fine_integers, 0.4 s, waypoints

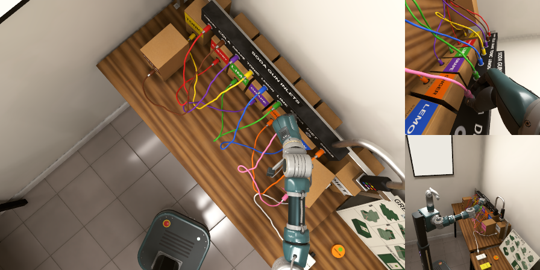R 827 -136 283, 57 -30 -76, 46 89 0, 6, tips 16 30 125, 16 58 126, 6 45 63, -10 43 56, -22 42 51. Base. Camera 569 88 1338, 8 3 -100, 43 -90 1
82695,-13561,28258,5753,23849,-2132,628,1585,3024,12537,1566,5756,12606,617,4547,6300,-1022,4300,5572,-2189,4182,5078,0,0,0

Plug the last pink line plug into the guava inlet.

80450,-12880,27863,5764,23809,-2124,1064,1661,2705,12460,1568,6172,12511,612,4549,6291,-1035,4325,5535,-2123,4108,5108,24,-9,-2
